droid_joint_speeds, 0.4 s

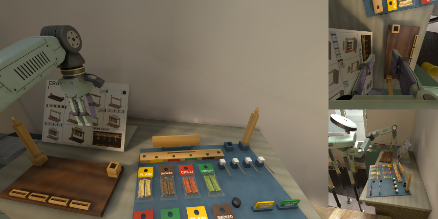R joints -65 119 75 78 61 109 85, 710 164 237, -1 -3 -100, -96 29 0, 44. Torso joints 608. Base. Head -11 29. Camera 245 -18 504, 85 -17 -49, -19 -98 0

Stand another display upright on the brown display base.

[0.00, 0.00, 0.00, 0.00, 0.00, 0.00, 0.00, 0.63, 0.000, -0.028, -0.074, 0.002, 0.00, 0.00]
